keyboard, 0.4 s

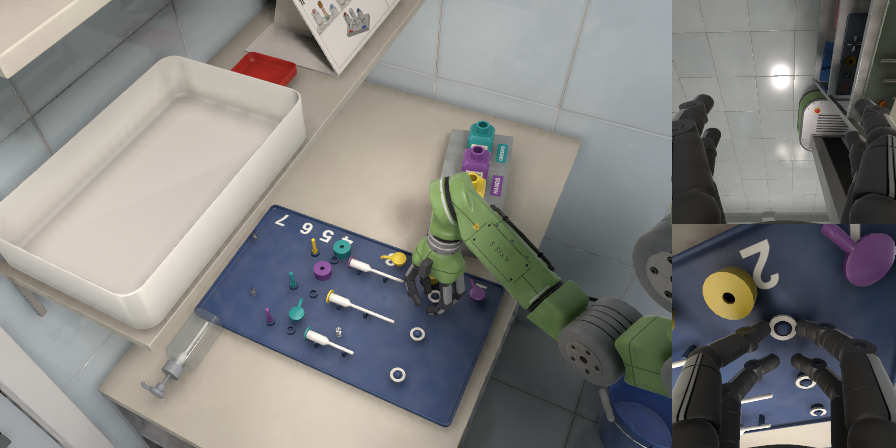R 111 1010 642, -12 98 -13, 71 0 -71, 21, tips 18 -19 147, 18 18 147, -18 14 145, -18 -13 145. L -260 917 108, 0 100 0, 51 0 86, 126, tips 18 74 147, 18 -74 147, -18 -74 147, -18 74 147. Base. Camera 1873, -5 77 64, 100 7 0

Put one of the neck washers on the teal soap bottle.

R> r9 w1 x15
